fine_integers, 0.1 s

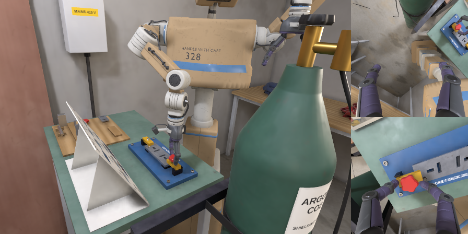R 403 -81 82, 0 0 -100, -92 -40 0, 47, tips 0 -32 146, 0 32 147. L 295 286 454, 0 0 -100, 0 -100 0, 126, tips 0 75 146, 0 -74 147. Base. Camera 1123 41 560, -91 -15 -39, -18 98 4
40335,-8052,8234,26284,-17201,27,4689,0,-3197,14615,0,3152,14658,29494,28626,45415,31400,28,-24,12610,0,7455,14602,0,-7404,14656,0,0,0

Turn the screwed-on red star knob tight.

40351,-8096,8299,29833,-9809,16,4705,0,-3188,14617,0,3191,14656,29485,28651,45419,31410,30,-12,12610,0,7455,14602,0,-7404,14656,-1,-5,-1
